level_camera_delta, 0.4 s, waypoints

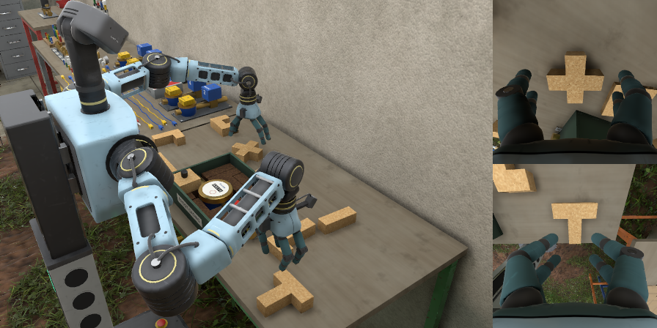R 54 701 739, 0 100 0, 55 0 -84, 46, tips 19 -31 131, 19 31 131, -19 31 131, -19 -31 131. L -15 780 1447, 0 100 0, 87 0 -50, 112, tips 19 69 129, 19 -69 129, -19 -69 130, -19 69 129. Base. Camera 1660, -2 53 85, 100 3 0

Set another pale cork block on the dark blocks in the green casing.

R500500500500500500501t500500500i500500500m500500500r500500500 L501540499500500500500t500500500i500500500m500500500r500500500 B500500500
